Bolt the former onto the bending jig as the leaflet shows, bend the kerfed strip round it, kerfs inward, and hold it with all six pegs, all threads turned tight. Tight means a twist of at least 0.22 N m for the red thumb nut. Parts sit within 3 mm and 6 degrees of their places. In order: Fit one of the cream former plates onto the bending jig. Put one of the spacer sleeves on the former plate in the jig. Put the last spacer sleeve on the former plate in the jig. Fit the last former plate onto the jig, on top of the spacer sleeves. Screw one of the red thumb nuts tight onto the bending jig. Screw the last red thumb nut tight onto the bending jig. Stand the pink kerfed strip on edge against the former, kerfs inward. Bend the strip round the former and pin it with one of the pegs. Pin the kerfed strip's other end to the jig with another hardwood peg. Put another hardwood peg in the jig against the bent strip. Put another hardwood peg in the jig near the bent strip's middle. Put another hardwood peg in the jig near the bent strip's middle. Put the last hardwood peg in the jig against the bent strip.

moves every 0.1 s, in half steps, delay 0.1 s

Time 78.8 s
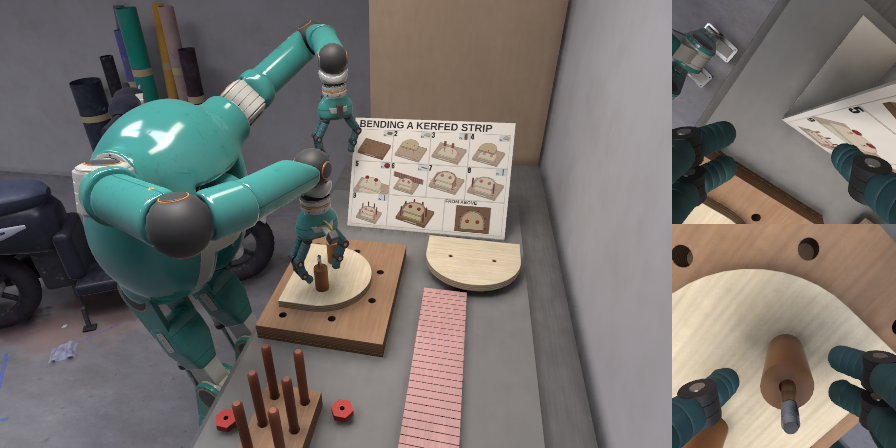C533 R483657453500600496415498448059t500461645i512537646m488538646e439591393 L494630545500600500595500531056t500537646i512464647m488464647e477574618

R496418487500520500500t500492500 L544468488500556500500t500499500i500501500m500501500
R491428476500540500500e472452491 L547464489500562500500
R485446464500556500500 L550462489500564500500t500502500m500499500
R484456460500564500500 L551462487499566499500
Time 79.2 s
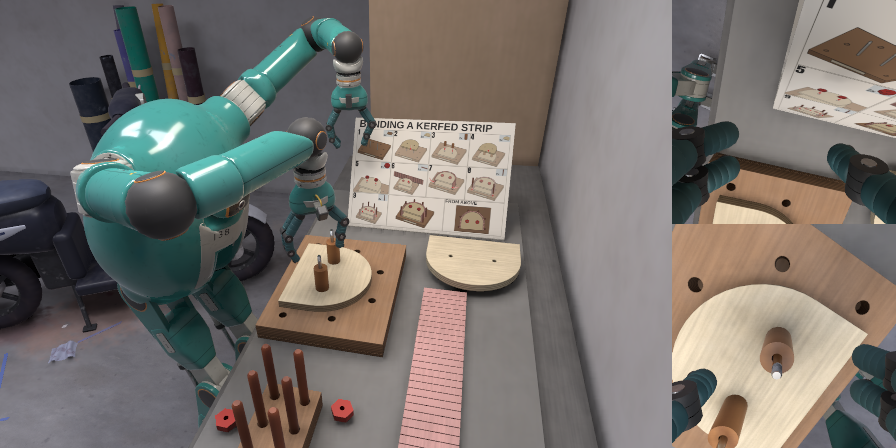C533 R481642449500600496405498468081t500450645i512548646m488548646e435582392 L504623542500600500599500488053t500535645i512465646m488465647e480571614

R486460459503568500500 L551462487499568499500t500501500
R486462459503568500500 L551462487500568500500e515478469
R484464460500568500500 L551462487501566499500e515478469
R484464460500568500500 L547464489500562497500e516482468
